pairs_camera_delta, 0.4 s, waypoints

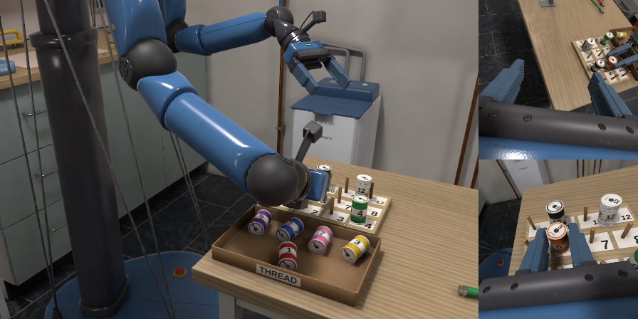R 143 42 840, 43 5 90, 88 20 -43, 32. L 205 -171 1008, 48 77 -42, -81 21 -55, 94. Base. Camera 1226, 0 -92 -40

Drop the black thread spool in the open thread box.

R: position x=+2 y=-37 z=-12 rotation rx=-2.6 ry=+1.4 rz=+3.0 | L: position x=+0 y=+0 z=+0
